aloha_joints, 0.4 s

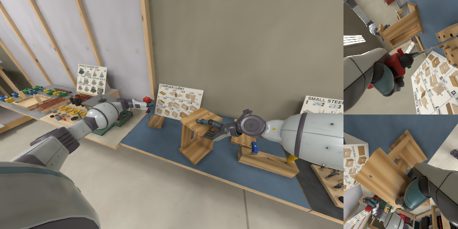R joints 121 31 -115 106 -52 19 -46, 668 178 1037, 2 100 1, 2 1 -100, 11, tips 21 39 153, 29 70 155, 6 71 154. L joints 49 60 -21 62 -22 67 -2, 795 592 985, 96 -27 -3, 26 96 -10, 0, tips 13 -57 141, 27 -38 131, 8 -44 97. Torso joints 473. Base. Head 33 36. Camera 194 47 1449, 68 44 -59, 54 -84 0
[0.851, 1.049, -0.358, 1.079, -0.388, 1.178, -0.033, 0.00, 0.013, -0.057, 0.141, 0.027, -0.038, 0.131, 0.008, -0.044, 0.097, 2.108, 0.535, -2.000, 1.843, -0.903, 0.334, -0.807, 0.09, 0.021, 0.039, 0.153, 0.029, 0.070, 0.155, 0.006, 0.071, 0.154, 0.473, 0.000, 0.000, 0.000, 0.571, 0.633]

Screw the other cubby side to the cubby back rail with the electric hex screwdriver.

[0.846, 1.054, -0.359, 1.083, -0.388, 1.177, -0.029, 0.00, 0.017, -0.075, 0.133, 0.027, -0.035, 0.128, 0.009, -0.039, 0.093, 2.104, 0.536, -1.995, 1.843, -0.902, 0.336, -0.812, 0.00, 0.027, 0.080, 0.135, 0.029, 0.044, 0.142, 0.007, 0.059, 0.148, 0.473, 0.000, 0.000, 0.000, 0.569, 0.633]
